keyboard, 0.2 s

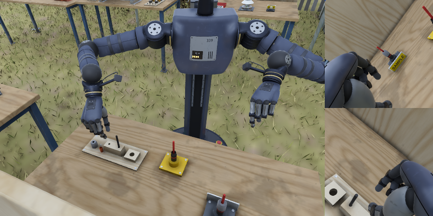R -234 575 567, 19 98 -9, -12 -7 -99, 12, tips 15 28 124, 15 66 125, 6 44 74, -10 40 65, -21 39 59. L 299 521 547, -5 93 -36, 64 31 70, 28, tips 15 -17 125, 15 -76 125, 6 -43 74, -10 -40 66, -21 -39 59. Base. Camera 705, -3 64 77, 100 4 0

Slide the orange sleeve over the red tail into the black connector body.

R> a35 f23 w8 i1 e2 l6
